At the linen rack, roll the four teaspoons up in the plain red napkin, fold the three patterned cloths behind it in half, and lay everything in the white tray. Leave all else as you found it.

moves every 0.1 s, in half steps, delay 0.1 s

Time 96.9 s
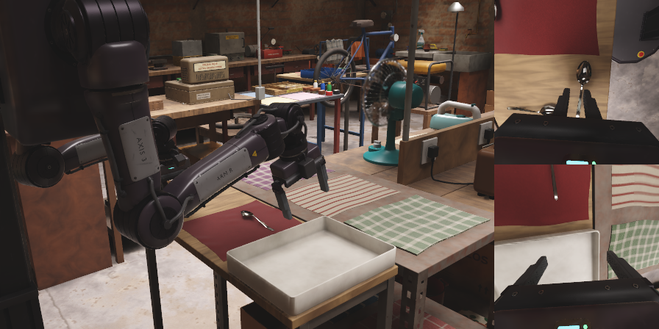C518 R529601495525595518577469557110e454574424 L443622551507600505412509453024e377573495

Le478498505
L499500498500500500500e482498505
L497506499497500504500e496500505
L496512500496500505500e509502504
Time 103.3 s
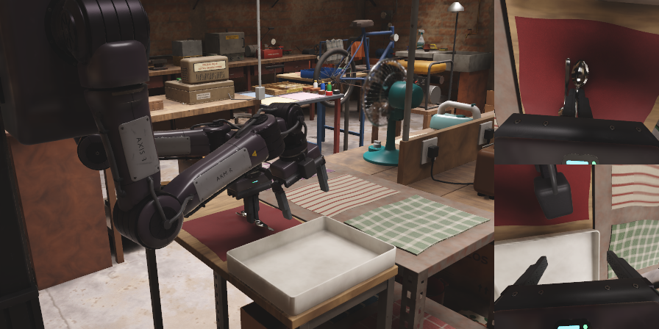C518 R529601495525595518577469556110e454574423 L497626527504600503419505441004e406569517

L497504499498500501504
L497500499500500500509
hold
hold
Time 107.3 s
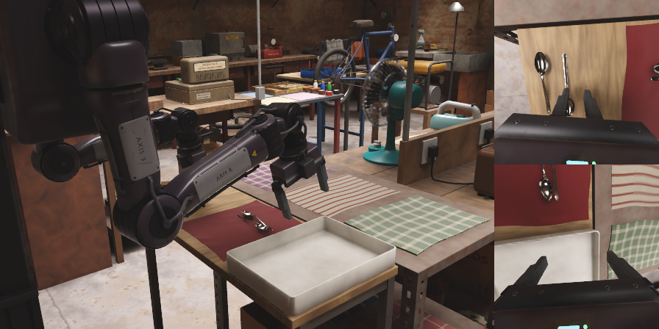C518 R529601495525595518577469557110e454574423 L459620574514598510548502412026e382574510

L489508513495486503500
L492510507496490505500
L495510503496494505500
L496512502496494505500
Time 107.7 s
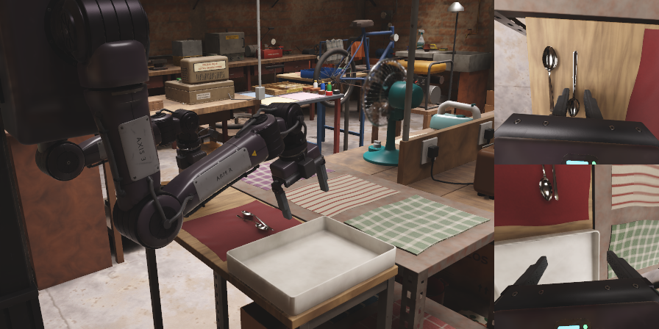C518 R529601495525595518577469557110e454574423 L457622577510599507556500417026e384574512

L496514502497494506500
L498518501497496506500
L498516501496498505500
L500508500497500504500
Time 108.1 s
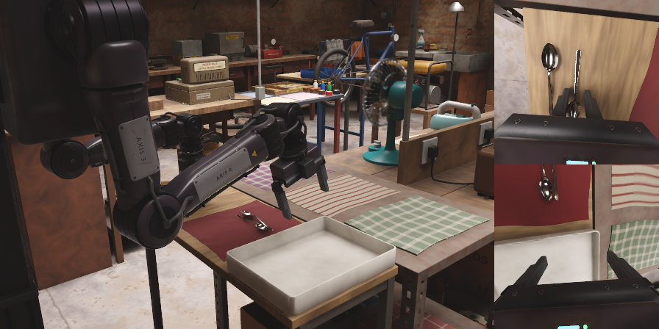C518 R529601495525595518577469557110e454574423 L456626577506600504559500419026e385574515

L499502498
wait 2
L499498498500500500493
hold
L498498501
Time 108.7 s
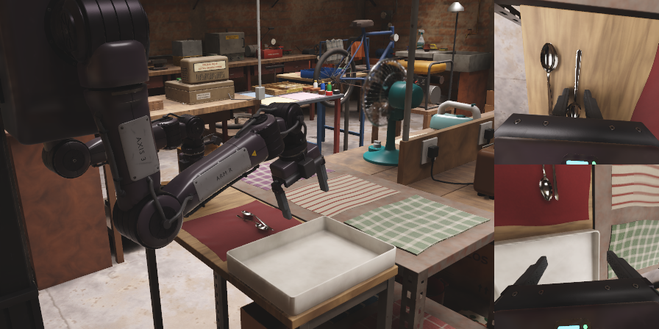C518 R529601495525595518577469557110e454574423 L456627578504600503559500419026e386574516

hold
hold
hold
L499498498500500500493
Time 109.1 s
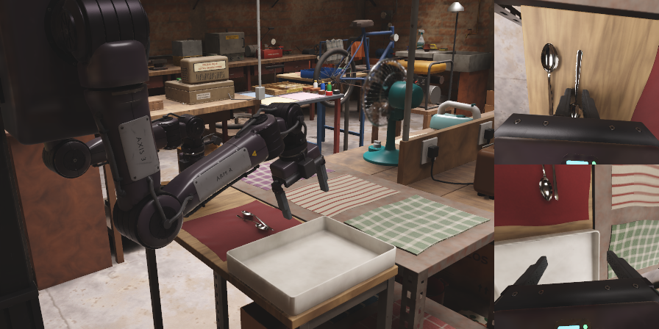C518 R529601495525595518577469557110e454574423 L456627578504600503559500419019e386574516

hold
L499500498500500500496
hold
L497498499
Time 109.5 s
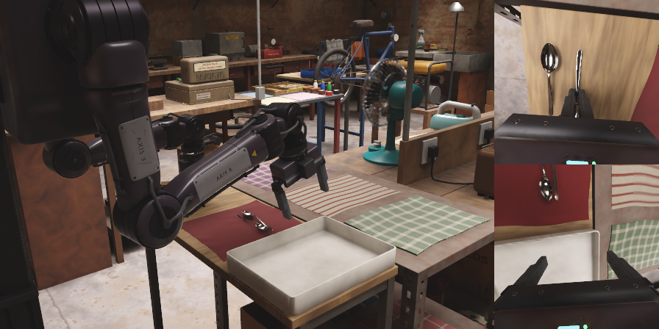C518 R529601495525595518577469557110e454574423 L456627578504600503559500419007e386574516

L497498499500500500493
hold
hold
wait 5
L499488498503502494500
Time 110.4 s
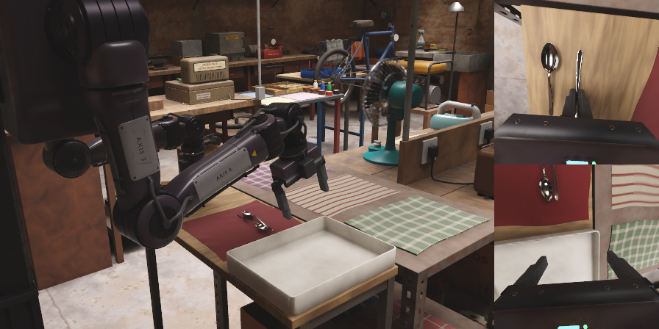C518 R529601495525595518577469557110e454574423 L456627578504600503559500419004e386574516

L501476497508504489500
L500474496509508488500
L500476496510510490500
L502480495508510493500
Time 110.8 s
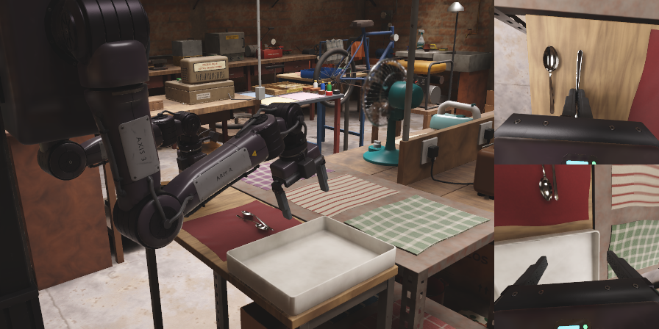C518 R529601495525595518577469557110e454574423 L456623578511599508556500417004e384574512

L504482495506512494500
L507486492506514494500e500500500
L511488487507516496500e497500504
L514490481505518497500e497500504
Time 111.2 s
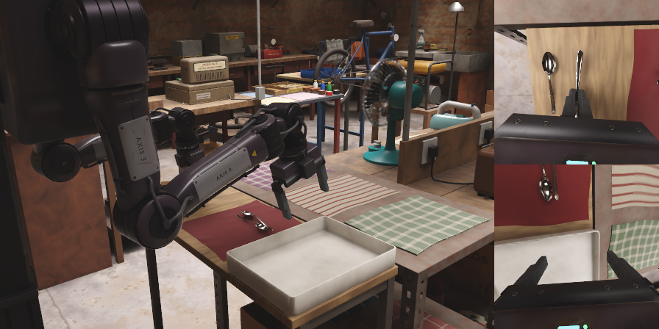C518 R529601495525595518577469557110e454574423 L458619576516598512548503413004e382574510

L520490475506522499500e497500504
L525490470506524499500e496500509
L527492467507526501500e497500511
L530492463507528501500e499500514
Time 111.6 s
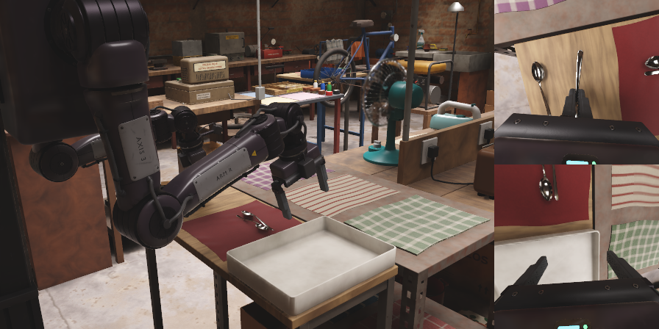C518 R529601495525595518577469556110e454574423 L462617571519597514534507406004e380574511

L532492459507530501500e500500516
L535492460507530501500e503500519
L537494459507530501500e509500520
L535494460508530502500e511500519
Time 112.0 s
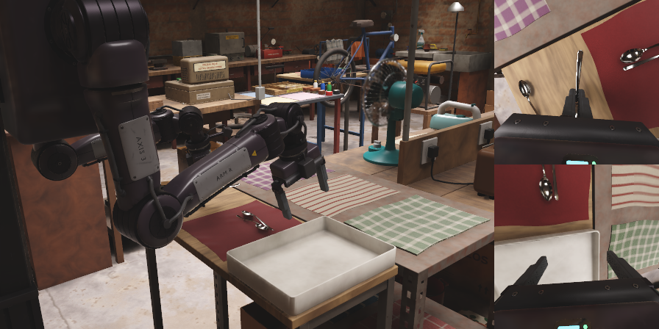C518 R529601495525595518577469557110e454574423 L470616563522596515512513401004e379574515

L533494461508530502500e514500517
L531496465505530502500e517498518
L527498467505528502500e519496514
L527498469505528504500e522498511
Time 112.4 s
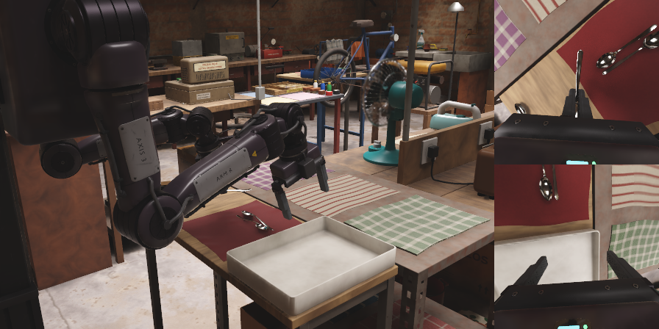C518 R529601495525595518577469556110e454574423 L478615555523596515488518402004e382574519

L527500469506528506500
L527500467503528505500
L526500468503530505500
L527500467502532508500
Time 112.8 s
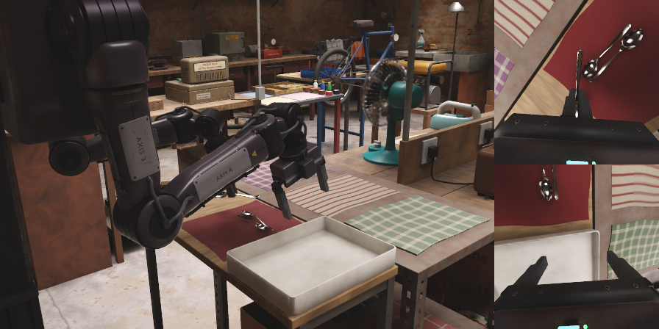C518 R529601495525595518577469556110e454574423 L484615548523596514467521408004e387573521

L527504467500532509500
L527504469500530509500
L525504470500530509500
L523504471498530508500
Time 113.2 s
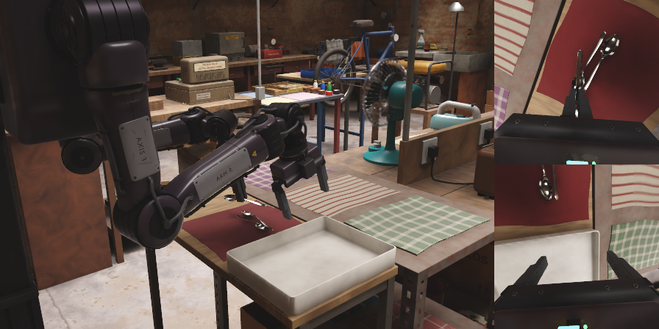C518 R529601495525595518577469556110e454574423 L491616541519598509444519419004e395572520

L520506475498526508500
L518504479498522508500
L514504481497520506500
L510506485498516505500
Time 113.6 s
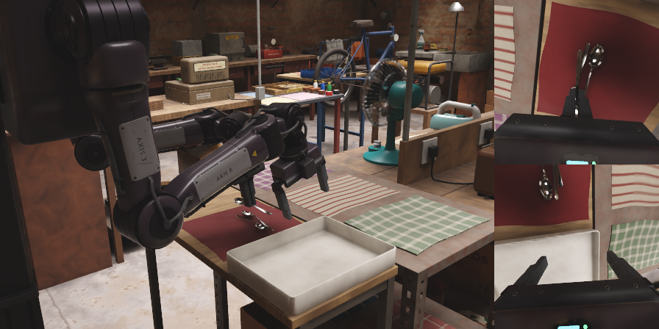C518 R529601495525595518577469556110e454574423 L496618536514599504428513432004e404570518

L506506490497512504500
L503506494497508504500
L503506496497504504500
L501506497497504504500
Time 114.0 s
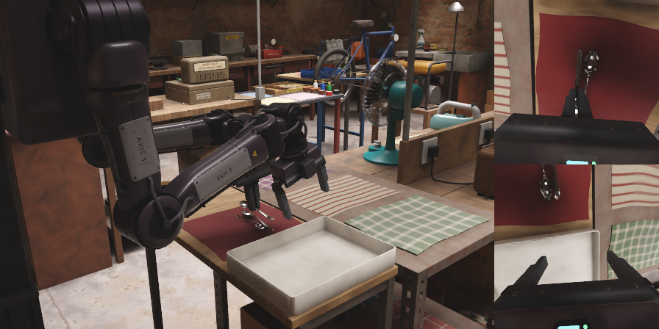C518 R529601495525595518577469556110e454574423 L498620533510599501421509439004e408568518

L499508498497504504500
L499510498497502504500
L500508500
L498504501498500501500
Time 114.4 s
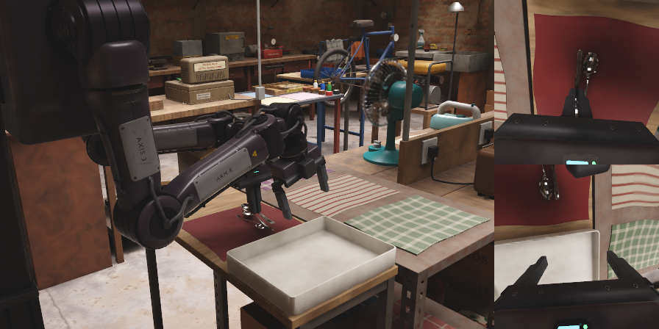C518 R529601495525595518577469556110e454574423 L499622533507600499419505441004e410567518

L497500499
hold
L497498499
hold
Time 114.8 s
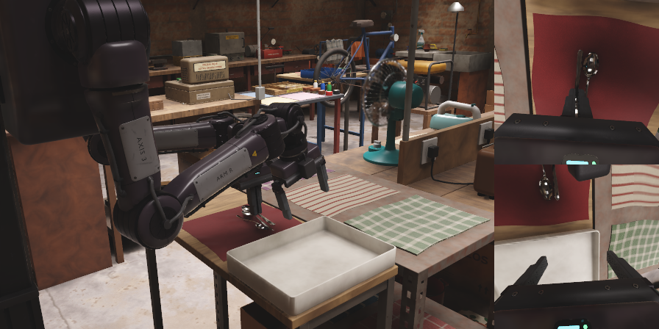C518 R529601495525595518577469556110e454574423 L499623533506600498419504441004e411567518

L496502502
L496508502499500503500
L497508499
L497506499
hold
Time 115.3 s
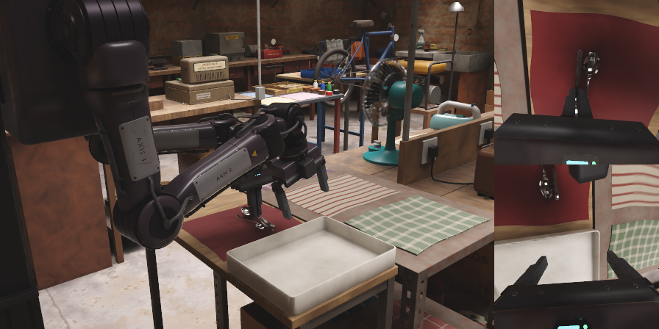C518 R529601495525595518577469556110e454574423 L499624533505600497419503441004e411567519

L497502499500500500510
L497500499500500500504
L498500501500500500509
hold
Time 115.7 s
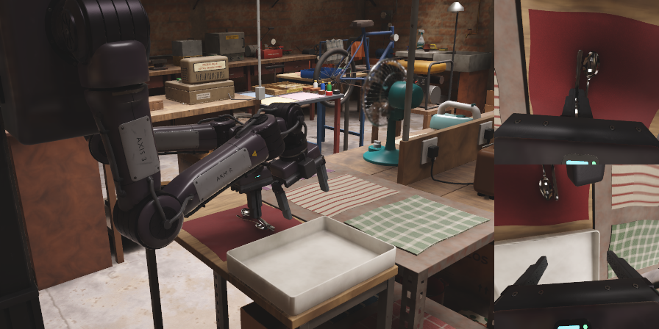C518 R529601495525595518577469556110e454574423 L499625533505600497419502441007e411567519

hold
hold
hold
hold
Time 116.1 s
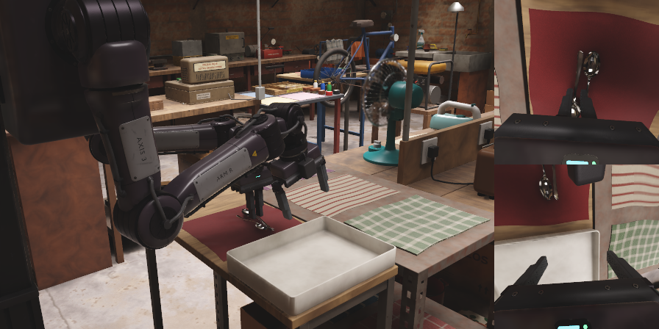C518 R529601495525595518577469556110e454574423 L499625533505600497419502441013e411567520

L497488499503500496500
L496478500505498493500
L494476501505498493500
L494478501505498493500
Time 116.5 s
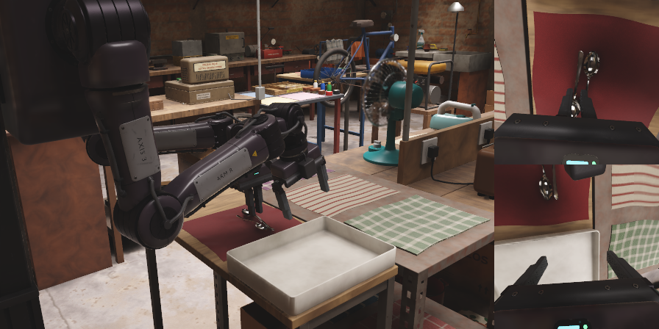C518 R529601495525595518577469556110e454574423 L499622533508600500420507440013e409567519

L496480502505496493500
L495484503503494494500
L492488507502494495500
L487492509502490495503
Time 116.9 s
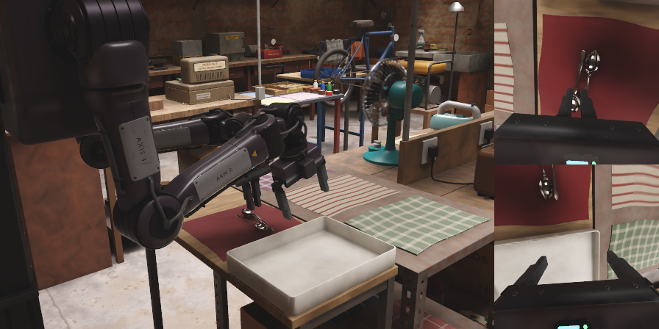C518 R529601495525595518577469556110e454574423 L498618534513599503422513438013e406569519

L482492517503484494500
L479492523502480495505
L473494529502474495500
L471492534502470495500
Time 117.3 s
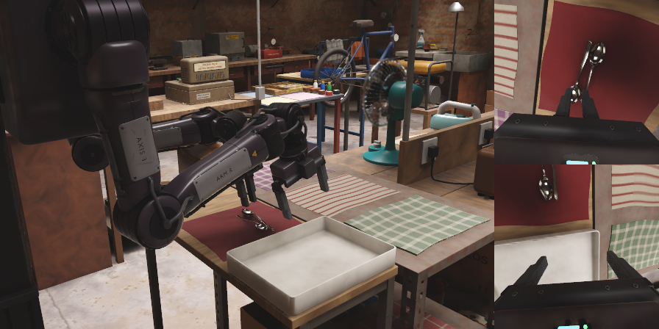C518 R529601495525595518577469556110e454574423 L494617538517598507432517429018e401571519

L466494537500470496500
L465494540499468494504
L464496543499466494500
L462496544497464495500
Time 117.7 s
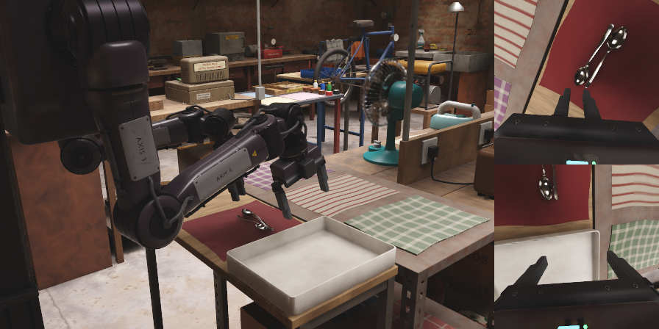C518 R529601495525595518577469556110e454574423 L487616547519598511452519414022e393572520

L461496545497464495500
L464496543497466495504
L465498540497468495500
L467498539495470496500
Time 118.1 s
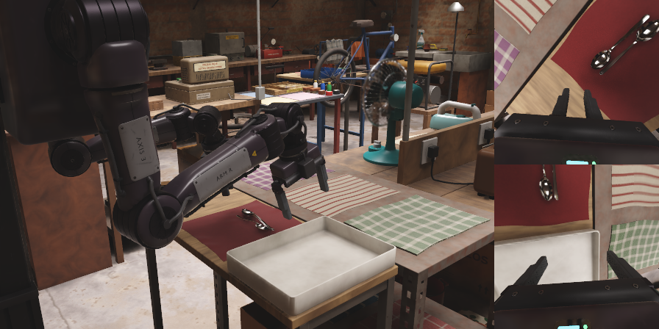C518 R529601495525595518577469556110e454574423 L479615556520597514478518404026e387573519

L467500539494472497500
L467500539494472497500
L465502540494470497500
L464502543494468497500
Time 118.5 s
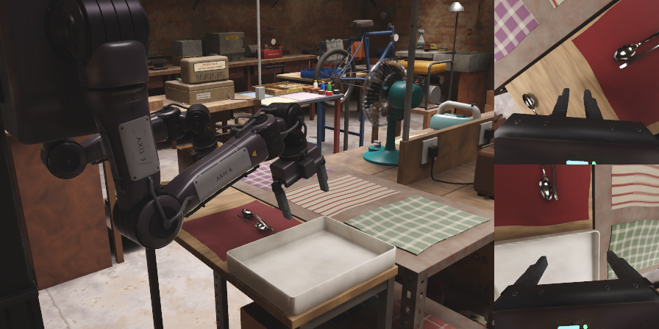C518 R529601495525595518577469556110e454574423 L472615565519597514500514401026e384574516

L462504544494468497500
L461506545493470499500
L461506545493470499500
L465508544493470499500
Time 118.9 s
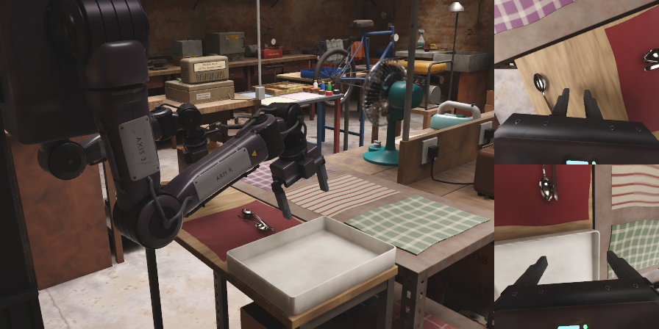C518 R529601495525595518577469557110e454574423 L463616575518598513524508403026e384574514

L466510542494472501500
L468508538494474501500
L473508533494476501500
L478508526494480501500
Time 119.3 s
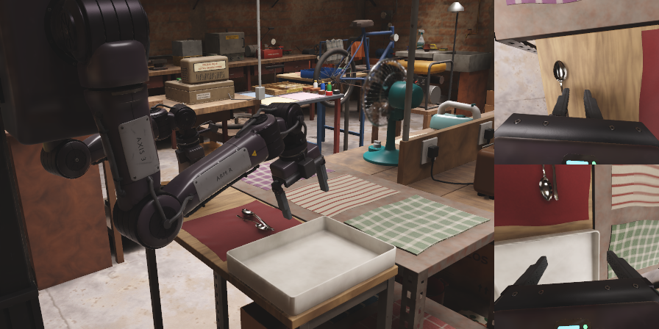C518 R529601495525595518577469557110e454574423 L456619585515598511544503410026e386574514

L481508520495484503500
L487508514496486505500
L491510509496490505500
L493512504496492505500
